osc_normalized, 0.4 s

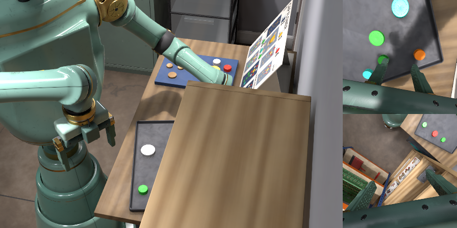R 482 -93 478, 0 0 -100, 0 100 0, 110. L 329 441 86, -1 -1 -100, -27 96 -1, 51. Base. Camera 1225 -389 1348, -58 42 -70, 61 79 -3

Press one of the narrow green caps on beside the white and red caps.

[0.000, 0.000, 0.000, 0.000, 0.000, 0.000, -1.00, 0.214, -0.199, -0.115, 0.012, 0.004, 0.090, 0.08, 0.000, 0.000, 0.000]
